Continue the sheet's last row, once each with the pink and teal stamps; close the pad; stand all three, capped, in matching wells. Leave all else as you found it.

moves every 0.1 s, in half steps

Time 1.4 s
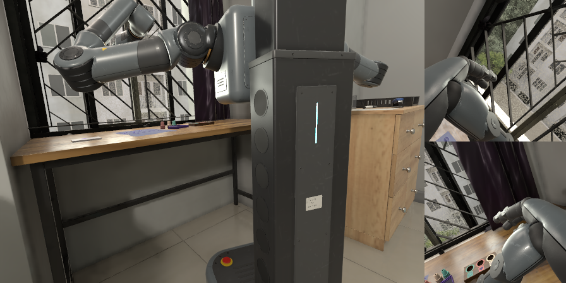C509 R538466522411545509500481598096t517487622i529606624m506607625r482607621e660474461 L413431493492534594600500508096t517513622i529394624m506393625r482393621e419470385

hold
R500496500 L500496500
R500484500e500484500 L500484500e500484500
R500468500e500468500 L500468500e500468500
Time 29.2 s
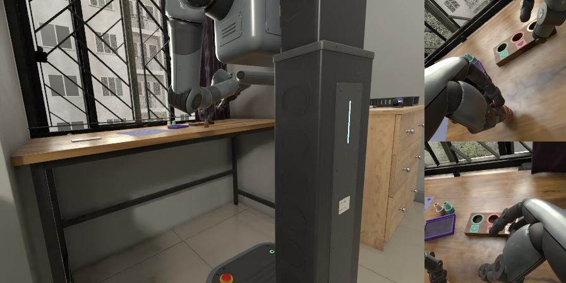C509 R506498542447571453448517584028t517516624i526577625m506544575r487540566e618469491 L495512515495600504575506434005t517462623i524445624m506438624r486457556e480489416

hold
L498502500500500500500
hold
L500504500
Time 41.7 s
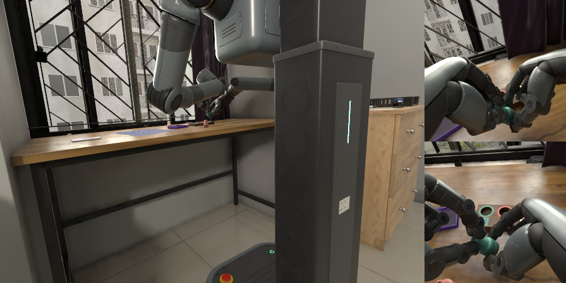C509 R498507537451576457450516585008t516529623i525565625m506544565r487542557e612473490 L495498532523586546559525423000t516459621i524448622m506443624r486457556e465487410

L494482494t502482494m500513494
L494488494t503489496i500504499m500505498
L494486494t503488495i500505498
L494488494t500505503i500499502m500500503r500503511
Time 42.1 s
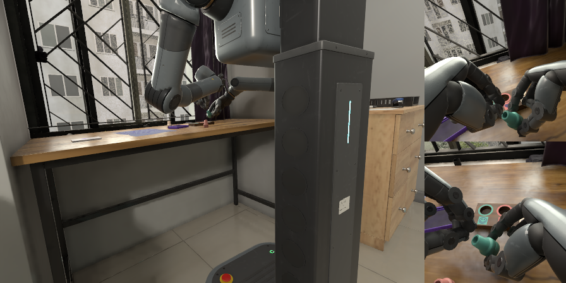C509 R498507537451575457450516585008t515530623i525564625m506544564r487542556e612474490 L493495530523586545559525423000t517456620i524446623m506448622r486457556e464487409

L498492498t500504504
Lt500503503i500501502m500501502
L500500500t500499501i500503500
L500502498502500498500t500501500i500501500m500498500
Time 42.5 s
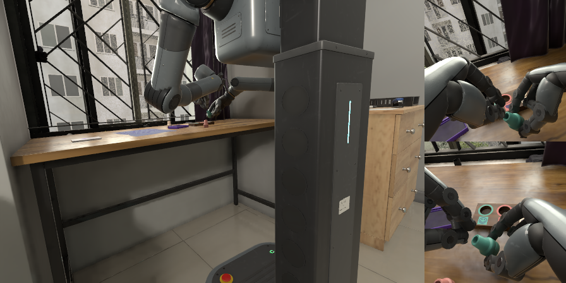C509 R498507537451575457450516585008t515530623i525564625m506544564r487542556e612474490 L493494530523586546559525423000t516460624i524447625m506448625r487460567e464487409

L500502498502502496500t500508500i501493500m500491500
Rt506521494m500501500r500501500 L502502500502502496500t500514500i501484501m500484500
L504504500t500514500i501486500m500485500
L504508502
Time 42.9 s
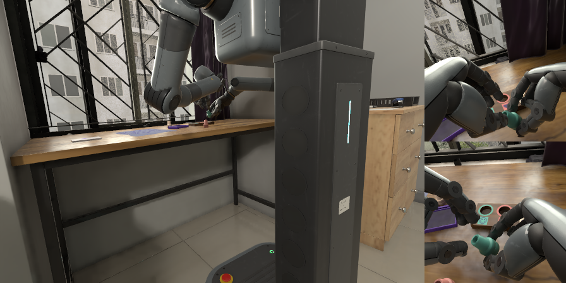C509 R498507537451576457450516585009t515529623i525564625m506545564r486543556e612474490 L494495530525585546559524423023t516473624i525433625m506433625r487460567e464487408

L504510502
L506512504
L506512504i500499500
L506514506
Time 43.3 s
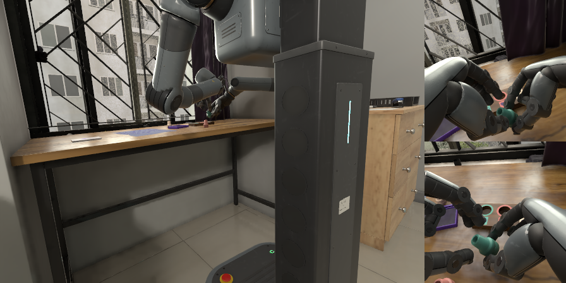C509 R498507537451576457450516585009t516529623i525564625m506545564r486543556e612474490 L495497531525585546559524423028t516475624i525431625m506431625r487460567e465488409

L507518508
L507518508
L506516506
L506510504
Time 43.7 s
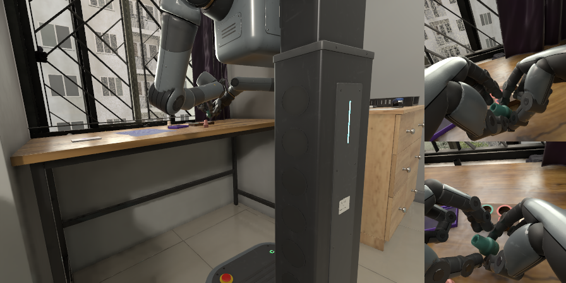C509 R498507537451576457450516585009t516529623i525564625m506545564r486543556e612474490 L496501533525585546559524423028t516475624i526431625m506431625r487460567e467488409

L504506502
hold
Rt506521493
Lt501500500
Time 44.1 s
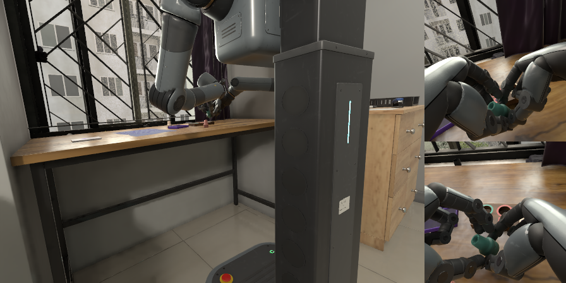C509 R498507537451576457450516585009t516529623i525564625m506545564r486543556e612474490 L497502533525585546559524423028t516475624i526431625m506431625r487460567e467488409

hold
hold
Lt501499500i500502500m500502500
Rt507526490i498474489 L498500500t500499500i499506500m500506500
Rt507527490i498473488
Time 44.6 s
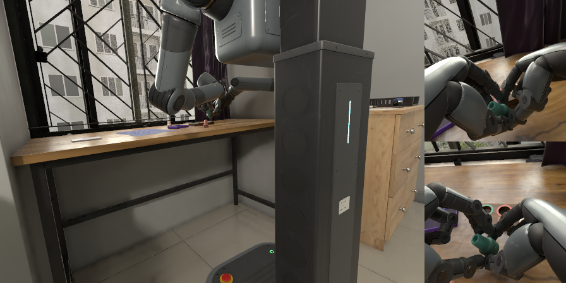C509 R498507537451575457450516585008t516530623i525564625m506545564r486543556e612474490 L496502533525585546559524423025t517475624i525434625m506434625r487460567e467488409

Li499506500m500506500
Rt506527490 Li499506500m500506500
Li499506500m500506500
Li499507500m500500499
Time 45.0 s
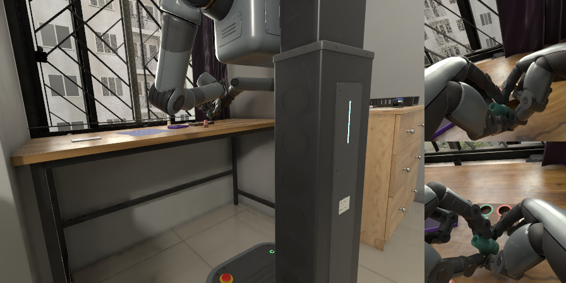C509 R498507537451576456450516585008t516529623i525564625m506545564r486543556e612474490 L496502533525585546559524423018t517475624i525441625m506440625r487460567e467488409

Li499507499m500499499
Lt500497499i500502499m500502499
Lt501490498i500504498m500507499r500500499
Lt502481495i499507497m500511497r500500497
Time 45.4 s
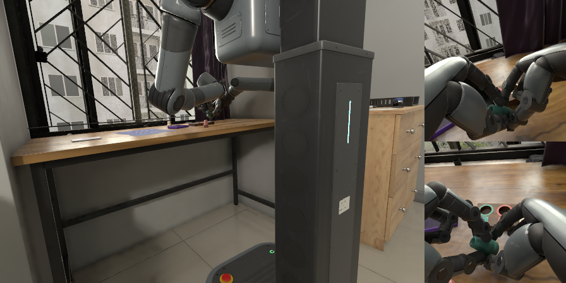C509 R498507537451576457450516585008t515529623i525564624m506545564r486543556e612474490 L496502533525585546559524423010t517470623i524446624m506441625r487460566e467488409

Lt503474491i499512495m500514494
Lt503473489i499513494m500516491r500500497
L500498498t502476490i499511495r500500497
Lt501481493i499507497m500516492r500500497
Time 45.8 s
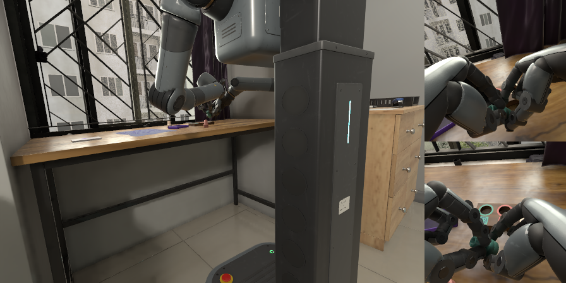C509 R498507537451575456450516585008t515529623i525564624m506545564r486543556e612474490 L496501533525585546559524423003t517465622i524451622m506441625r487460562e467488409

L498496496r500500497
L496494494t502478491i499507497m500518491r500500497
L496492494t502479492i500506497
L496490494t502477491i499508497m500520490r500499497
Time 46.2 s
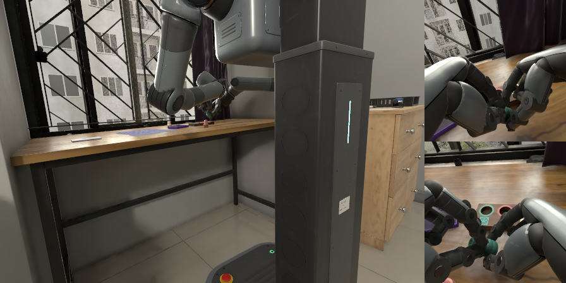C509 R498507537451575456449516585008t515529623i525564624m506545564r486543556e612474490 L496500532525585546559524423000t518462621i524452622m506444624r487460559e467488409

L496488496t502477490i499509496m500521489
Rt509528489 L496490496t504475488i499515494m500511495
L496492496i499516493r500499499
L498494496t500504503i500498501m500495505r500501509
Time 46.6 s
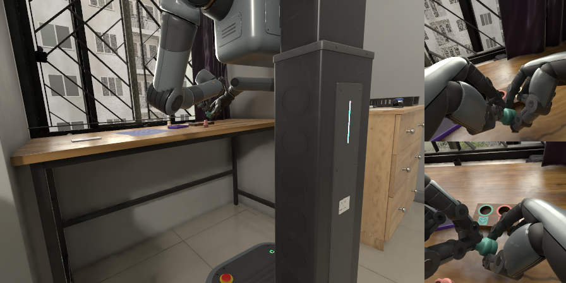C509 R498507537451576457450516585009t517529623i525564624m506545564r486543556e612474490 L495498531525585546559524423000t516459621i524451624m506454621r487458557e466488408

Lt500502503i500498501
Lt500500502r500501508
Lt500496501
Lt501496499i500502499m500501500r500499500
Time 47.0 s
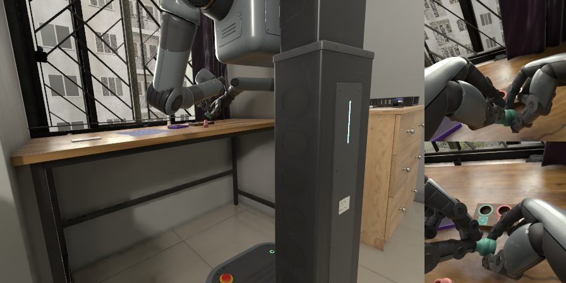C509 R498507537451576457450516585009t517529623i525564625m506545564r486543556e612474490 L495498531525585546559524423000t517460624i524448625m506450624r487460566e466488408

Li500503499m500501500r500500498
Lr500500497
Lt500496499r500500497
Lr500500497
Lr500499498
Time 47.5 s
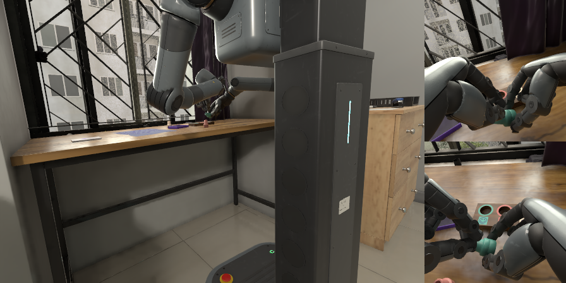C509 R498507537451576457450516585009t517529623i525564625m506545564r486543556e612474490 L495498531525585546559524423000t516460623i524449625m506451624r487459563e466488408

Lm500500499
hold
Rt506528489
Lt501497499
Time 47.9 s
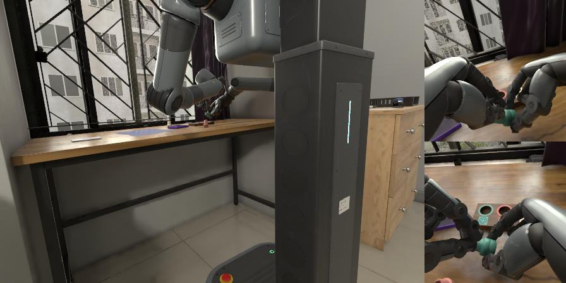C509 R498507537451576457450516585009t517529623i525564624m506545564r486543556e612474490 L495498531525585546559524423000t516460623i524448625m506450624r487459562e466488408

Lm500501500
hold
hold
hold
hold
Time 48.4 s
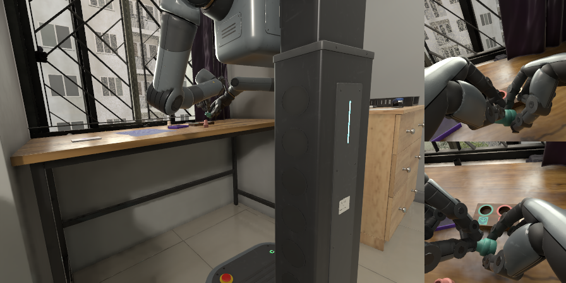C509 R498507537451576457450516585009t517529623i525564624m506545564r486543556e612474490 L495498531525585546559524423000t517460623i524448625m506450624r487459562e466488408

hold
hold
hold
hold
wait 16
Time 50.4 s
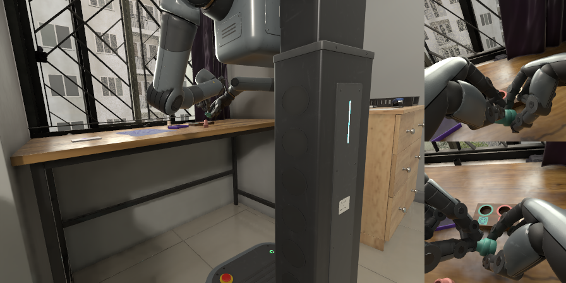C509 R498507537451576457450516585009t517529623i525564624m506545564r486543556e612474490 L495498531525585546559524423000t517460623i524448625m506450624r487459562e466488408

hold
hold
hold
hold
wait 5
